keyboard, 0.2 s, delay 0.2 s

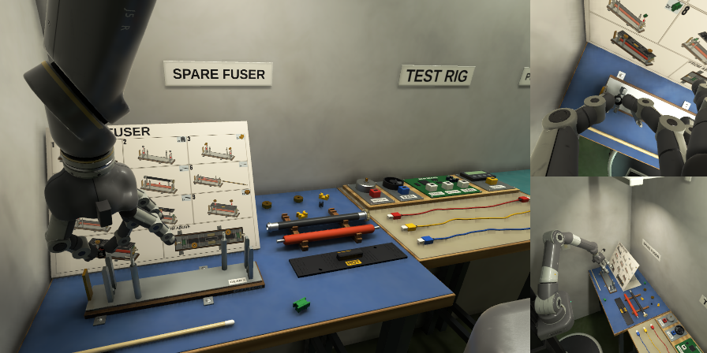R -263 321 435, -21 94 27, 79 0 61, 9, tips 0 -18 176, 30 106 170, 0 15 178, -30 106 170. Camera 440, 1 39 92, 100 -3 0

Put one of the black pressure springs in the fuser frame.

> d2 f12 w1 x9 index 0 2 -1 ring 0 1 -1
